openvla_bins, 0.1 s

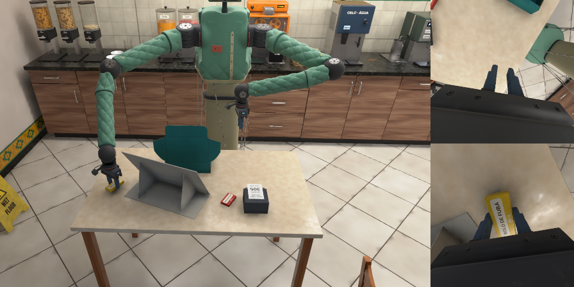R -552 226 1698, -1 84 54, -84 -29 45, 44. L 145 -104 1794, 0 84 54, -14 -53 84, 22. Base. Camera 1136, 1 -84 -54

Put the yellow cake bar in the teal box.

126 112 127 128 127 127 93 128 128 128 128 128 128 50 128 128 128
